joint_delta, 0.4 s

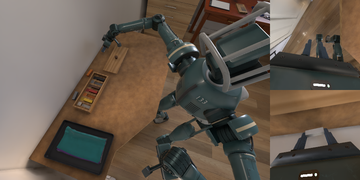R joints 68 94 -76 86 -102 55 28, 433 -651 50, 43 -25 -87, 50 86 -1, 59. L joints 115 58 -94 121 -70 98 -126, 360 222 181, 0 0 -100, -18 -98 0, 24. Torso joints 292. Base. Camera 491 174 808, -20 -44 -88, -94 33 5

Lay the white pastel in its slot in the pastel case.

R512512538596486559529497 B500500500
